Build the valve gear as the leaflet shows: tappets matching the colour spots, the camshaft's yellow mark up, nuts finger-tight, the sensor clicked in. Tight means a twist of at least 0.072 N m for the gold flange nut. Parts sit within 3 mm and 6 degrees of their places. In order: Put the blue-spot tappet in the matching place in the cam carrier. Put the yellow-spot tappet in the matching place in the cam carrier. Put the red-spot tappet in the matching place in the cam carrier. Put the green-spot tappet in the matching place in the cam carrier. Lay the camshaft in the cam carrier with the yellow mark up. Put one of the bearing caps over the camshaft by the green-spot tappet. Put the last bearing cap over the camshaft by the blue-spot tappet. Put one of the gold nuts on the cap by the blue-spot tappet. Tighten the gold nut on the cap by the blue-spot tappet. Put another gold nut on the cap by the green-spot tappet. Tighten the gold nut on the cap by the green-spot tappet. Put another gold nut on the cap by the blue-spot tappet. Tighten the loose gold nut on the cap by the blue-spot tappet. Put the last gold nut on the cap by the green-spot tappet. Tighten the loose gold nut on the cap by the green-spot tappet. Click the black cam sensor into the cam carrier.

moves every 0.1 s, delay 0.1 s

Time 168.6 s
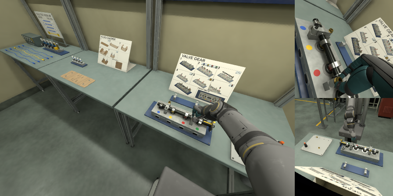C545 R562627331499600499512501599002t513529604i513550605m506537554e542552236

R501499500500566499500
R501500501500570498500e419535532
R501501501499573499500
R501502501499574499500
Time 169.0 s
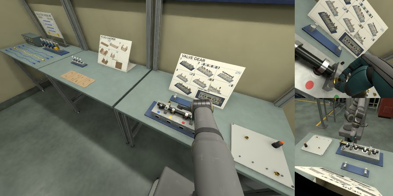C545 R562627331499600500575501566003t512528604i513549605m506538553e521558239

R501502500499572499500
R501502500499564499500
R500501500499551499500t502509497i501491497
R500501500499524500500t501503499i500498499
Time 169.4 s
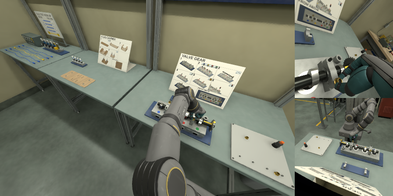C545 R563627331500600500600500495003t511528604i513548605m506538553e505573256

R500500500499497500500t501500500i500501500
R500500500500466501500t501499500i500502500
R501499500500445501500t501498500i500502500
R501499500500431501500t500498500i500502500
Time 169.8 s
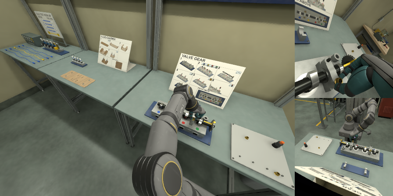C545 R563627331500600500600500491005t511526604i513550605m506538553e504576259

R501499500500426500500t500496500i499505500m500500502
R500499500500425500500m500499504
R500501500501426500500t501498500m500498505
R501503500500431500500i500502500m500499505
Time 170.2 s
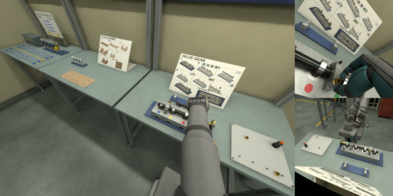C545 R562626331500600500570500572011t512522604i513555605m506537555e517560241

R502505500500436500500
R502505500500439500500m499501503
R502502501500437500500m499501503
R501500501501433500500m500500502
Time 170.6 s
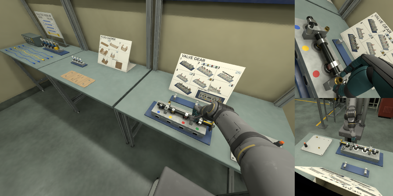C545 R562627331500600499505501600012t512522604i513556605m505536560e540553235

R501498502501429501500m500500502
R501498502502426501500
R501497501501425501500
R502498500501432501500t500504500i500496500
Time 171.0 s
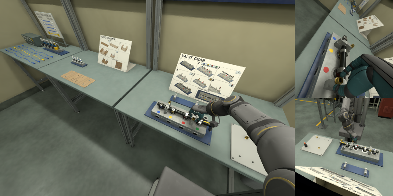C545 R562628331501600499434501575012t512522604i513556605m505536562e552553244

R502498499500449501500
R502499499500469501500t500504500i500495500
Rt500504500i500495500
Rt500504500i500498500
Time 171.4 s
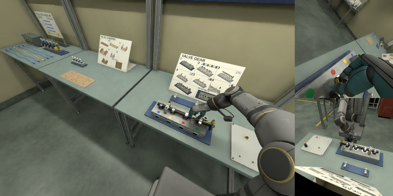C545 R562627331500600500404500529006t513526604i513553606m505537562e562558256

Rt500504500i500500499
Rt501501500i501496499
Rt501506498i502490497m500500499
Rt501510496i502485496m500500497
Rt501512495i502485495
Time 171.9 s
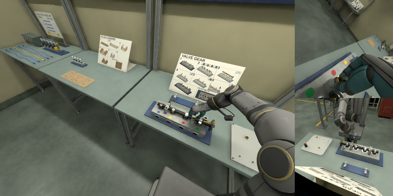C545 R562627331500600500404500527004t513528605i513552605m505537562e563558257

R501500500500508500500m500500497
R501499500500530500500m500500497
R501499500500551500500
R501499500500567500500m500500497
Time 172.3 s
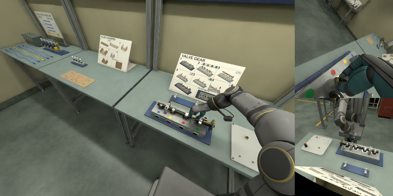C545 R562628331500600500406500535002t513529604i513550605m505537558e562557255

R501500500500572500500
R502500499500573500500
R501499499500571500500t502513496m500500498
R501499499501567499500e463499473
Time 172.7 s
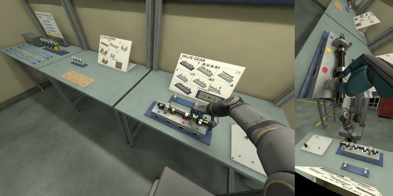C545 R562628331500600499456501590002t513528604i513549605m505537556e550553242

R501499500501563499500e457503485
R501499500501562499500m500501498
R501499501500564499500e436515511
R501499501500567499500
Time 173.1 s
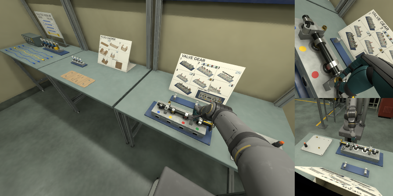C545 R562627331499600499519501598002t513529604i513550605m505537554e537553235

R501500501500571499500
R501501500499573499500
R501501500499575499500
R501501500499570499500
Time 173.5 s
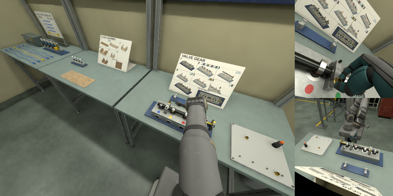C545 R563627331499600501586500551003t513528604i513549605m505538553e514562244

R501501500499561499500
R501501500499540500500t501507498i501494498
R501501500499514500500t501500500i500501500
R501500500499484501500t501499500
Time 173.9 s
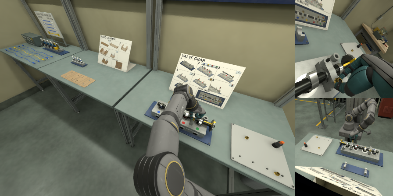C545 R563627331501600501599500484003t512527604i513548605m505538553e505575261

R500499500499457501500t501499500i500502500
R501498500499438501500t501499500i500502500
R500498500500429500500t500498500i499503500
R500499500500426500500t500497500i500504500
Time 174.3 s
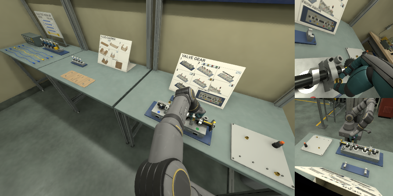C545 R563627331499600500599501516006t513525604i513551605m505538553e507570253

R500500500501427500500i500503500
R500502500500430500500t500499500i500503500m500499502
R501505500500434500500m500499504
R501505501500438500500m500500506
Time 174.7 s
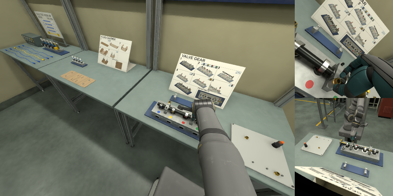C545 R562626331499600500564500577011t513523604i513554605m505538553e528555237

R502503501500438500500m500500504
R502500501501437500500
R502499501502446500500m500500502
R501498501502465500500
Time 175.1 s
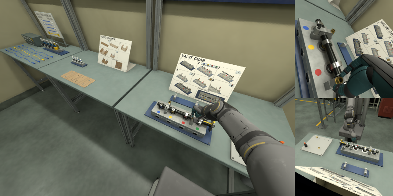C545 R562628331500600498491502600011t513523604i513556605m505537558e544552237

R501498501m500500502
Rm500500502
hold
Rm500500502
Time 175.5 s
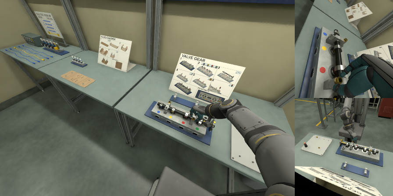C545 R562627331500600500462500592011t513523604i513556605m505537560e548553240

R501499500500498501500
R501500500500491501500
R501500500500485500500t500503500i500498500
R501500500500483500500t500505500i500496500
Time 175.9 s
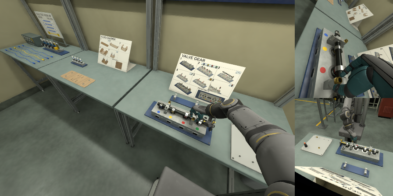C545 R562627331500600500458500591011t513523604i513556605m505537562e549553241

R501500501500486500500
R500500501500491500500t500504500i500496500
Rt500504500i500496500
R500500500t500501500i501496500
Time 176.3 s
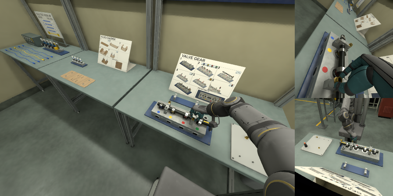C545 R563627331500600500445500584005t513527605i513552605m505537562e551553243

R501500500500504500500i500499500
R501500500500520500500t501513496i502489496m500500499
R501500500499538500500t503524490i504479490m500500497
R500500499499551500500t503529485i505473485
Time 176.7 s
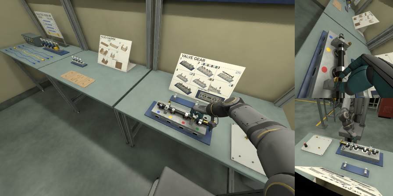C545 R562628331500600500453500588002t513529604i513549605m505537562e551553243

R500499500500557500500t504528486m500500497
R501499500501558500500m500500497
R501499500501558499500e464503492
R501499500501558499500m500500497
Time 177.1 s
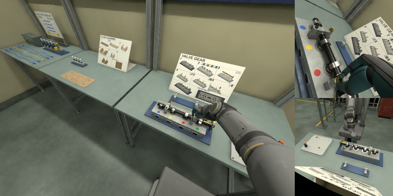C545 R562628331499600499512501599000t510530604i514549605m506537558e543552236

R501499501501558499500
R502500501501553499500t508527487m500500498e454512518
R502500500500548499500t509527487m500500498
R502500500500543499500
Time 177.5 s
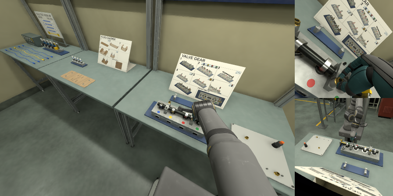C545 R562628331499600500567500574000t509530604i515548605m506537555e530555237

R502500500499541499500t510528486i504475486m500500498
R501500500500540499500
R501500501500539500500
R501500501500539500500
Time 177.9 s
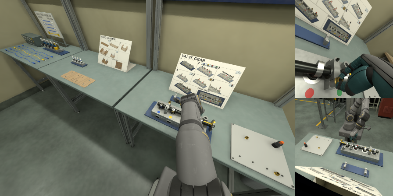C545 R562628331500600500593500537000t510530604i514548605m506537553e517560245

R502500501500539500500
R501499501499539500500
R501499501499537500500t510529486i505475487m500501500
R501500501500527500500
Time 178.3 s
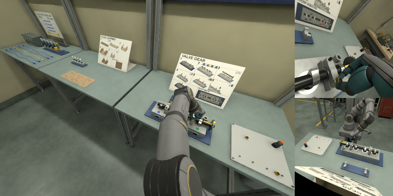C545 R562628331500600500600500494000t510530604i514548605m506537553e510568256

R501500501500515500500
hold
hold
hold
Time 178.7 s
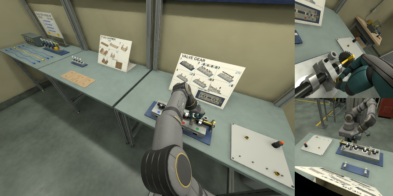C545 R562628331501600500597499476001t511530604i513549605m506538553e509573262

R502499500t508522490i504481491
R502498500t503508498i501493498
Rt500499500i500501500
Rt500499500i500501500
Rt500499500i500502500
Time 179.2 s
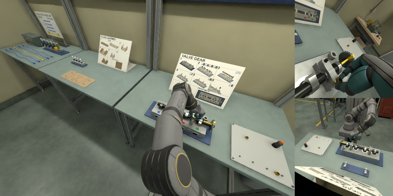C545 R562628331500600500597500476002t511529604i513549605m506538553e509573262

Rt501499500i500502500
Rt501494500i500505500m500500501
Rt502494500m500500502
Rt502496500m500499503
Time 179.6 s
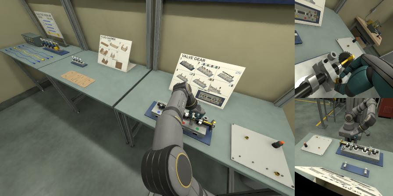C545 R563627331500600500597500476009t511524604i513554605m506538553e509573262

R501500500t501499500m500498507
hold
Rm500499504
R501500500500496500500m500500502
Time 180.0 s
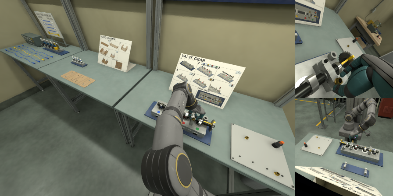C545 R563627331500600500597500476012t512522604i513556605m506536560e509573262

R501500500500488500500m500500502
R501499500500474500500
R501499500500459501500m499501501
R501498500500447501500
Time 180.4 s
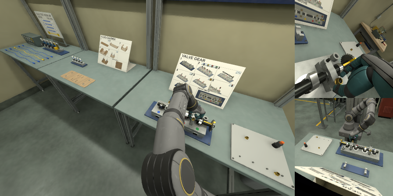C545 R563627331500600500599500487011t512522604i513556605m506536562e509571259

R501499499500441501500
R501500500500439500500
R501501500500438500500
R501503500500446500500t501505500i500496500
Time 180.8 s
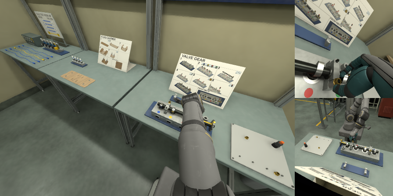C545 R563626331500600500584500553012t512522604i513556605m505537562e518560244

R501504500500461500500
R501504500500477500500t500505500
Rt500505500i500496500
Rt500503500i500496500
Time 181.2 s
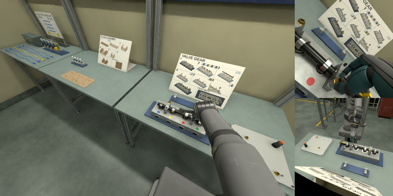C545 R562628331500600500554500584006t513526605i513552605m505537562e532554237

Rt500499500i500496500
R501500500500505500500t500502499i500499499
R501500500500514500500t501514496i501490496m500500499
R501500500500524500500t503525490i504480491m501500497
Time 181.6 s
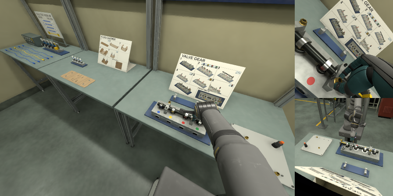C545 R562628331500600500555500584004t513527605i513550605m505537562e533554236

R501500500500532500500t503530485i505474486
R501500501500536500500t504529486m500500497
R501500500500538500500m500500497
R501500500500539500500t507528486
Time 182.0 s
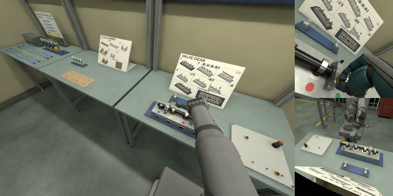C545 R562628331500600500579500561000t510530604i514548604m505537559e526556240

R501500500500539500500m500500497
R501500500500540500500
R501499500500539500500
R502500500500539500500t511528487m500500498
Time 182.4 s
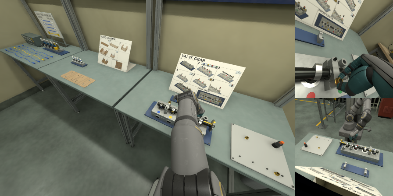C545 R562628331500600500598500521000t507530603i515548604m505537556e516562249

R502499499499539500500
R501500499499533500500t514528486i504476487m500500498
hold
R500499499500510500500
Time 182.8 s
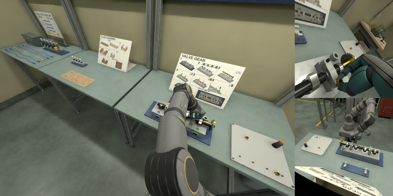C545 R563628331500600500598500481000t506530603i515547604m505537554e510570259

R500499499
Rt516528486i504477488m500501499
hold
Rt517529486
hold
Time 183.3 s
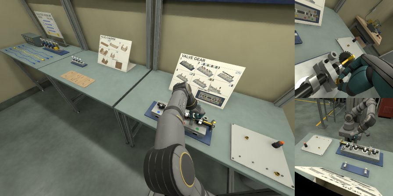C545 R562628331500600500597500475000t506530603i514547604m505538553e510572262

Rt513522491i503482492
R501499499t505508498i501493498
R501498499t499500500i501500500
Rt500499500i501501500
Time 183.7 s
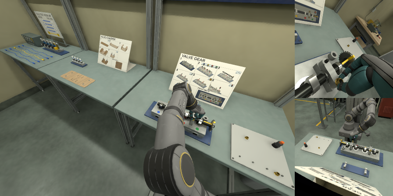C545 R562628331500600500597500475001t506530604i513548605m505538552e510572262

Rt500499500i500501500
Rt501498499i500502499
Rt502494500i500505500m500499502
Rt505494500i499507500m500499505
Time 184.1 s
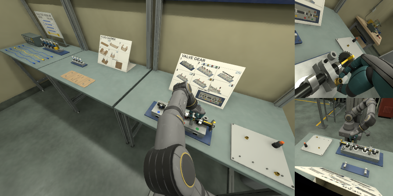C545 R563627331500600500597500475004t505528604i515551605m505538552e510571262

Rt505496501
Rt504498501i498502500m500500505
Rt503500500i499499500m500500505
Rt502500500
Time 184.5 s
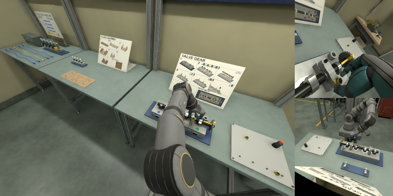C545 R562627331500600500597500476012t511522604i513557605m505537558e510571262

Rm500500502
R504495499500498500500m500500502
R509486498500496500500
R520480496500490500500
R533479494500484500500
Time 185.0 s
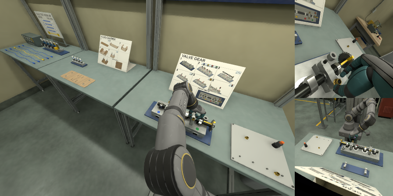C545 R563626331500600500597500477011t512523604i513556605m506537562e510571261

R544483492500479500500t501498500i500502500
R550489491500476500500
R552495490500475500500t500499500
R553499489500474500500e536476480
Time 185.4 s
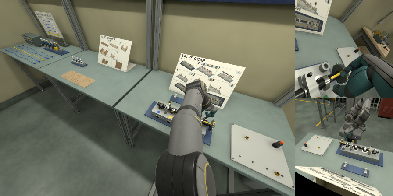C545 R575620329500600500600500497013t513521604i513557605m506537562e516564256

R553502489500474500500
R553505489500474500500
R553507489500474500500
R552509490501474500500
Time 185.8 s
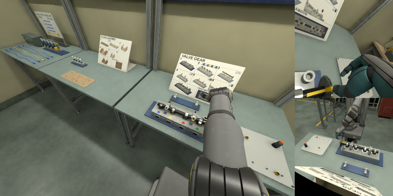C545 R591620325500600499597501526014t513521604i513558605m506537563e528557250

R552510490501475500500
R552512490501475500500
R552513490500475500500
R552514490500474500500
